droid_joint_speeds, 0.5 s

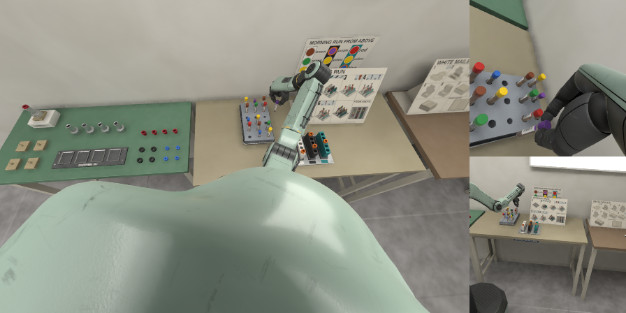R joints 1 40 74 34 -94 -73, 745 106 194, 18 -4 -98, 21 98 0, 2, tips 19 41 149, 21 72 150, 8 53 84, -13 49 75. Torso joints 745. Base. Camera 85 28 853, 39 19 -90, 44 -90 0

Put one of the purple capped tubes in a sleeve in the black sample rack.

[0.37, -0.01, -0.04, 0.10, -0.16, -0.31, 1.00, 0.000, 0.000, 0.000, 0.000, 0.000, 0.000, 0.000, 0.000, 0.000, 0.000, 0.000, 0.000, 0.000, 0.000, 0.000, 0.000]
